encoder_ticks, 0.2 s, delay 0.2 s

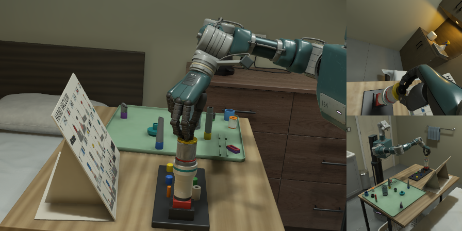R joints 100 12 -88 85 77 -64 38, 573 166 235, 0 1 -100, 76 65 0, 18, tips 12 31 124, 24 64 125, 6 64 125, -10 43 56, -22 42 51. Torso joints 643. Base. Camera 880 1192 615, -24 -92 -31, -97 23 7
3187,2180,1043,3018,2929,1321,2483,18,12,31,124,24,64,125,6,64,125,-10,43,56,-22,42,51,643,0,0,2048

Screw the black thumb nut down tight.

3190,2179,1044,3018,2929,1318,2488,24,11,28,124,24,68,125,6,68,125,-10,43,55,-21,41,51,643,0,0,2048
